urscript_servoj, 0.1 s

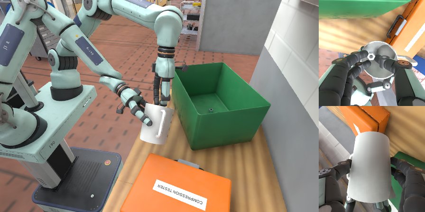R joints -74 60 -49 120 -103 49 8, 638 -101 171, 79 -52 -31, 21 72 -66, 98, tips 0 -63 177, 15 57 178, -15 59 178. L joints -23 48 3 61 -33 91 110, 658 -48 224, -5 -25 -97, 35 -91 22, 12, tips 0 18 176, 15 -19 178, -15 -13 176. Torso joints 519. Camera 739 -551 627, -14 76 -63, 99 17 -1
servoj([-1.2955, 1.0513, -0.8488, 2.0946, -1.7989, 0.8562, 0.1420]) # right
rq_move(90) # right
set_thumb([0.000, -0.063, 0.177]) # right
set_index([0.015, 0.057, 0.178]) # right
set_middle([-0.015, 0.059, 0.178]) # right
servoj([-0.4019, 0.8351, 0.0439, 1.0677, -0.5701, 1.5813, 1.9198]) # left
rq_move(235) # left
set_thumb([0.000, 0.018, 0.176]) # left
set_index([0.015, -0.019, 0.178]) # left
set_middle([-0.015, -0.013, 0.176]) # left
set_torso([0.519])

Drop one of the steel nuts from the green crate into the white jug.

rq_move(115) # right
set_thumb([0.000, -0.048, 0.177]) # right
set_index([0.015, 0.046, 0.178]) # right
set_middle([-0.015, 0.047, 0.178]) # right
servoj([-0.4022, 0.8379, 0.0450, 1.0733, -0.5652, 1.5672, 1.9267]) # left
rq_move(232) # left
set_middle([-0.015, -0.015, 0.176]) # left
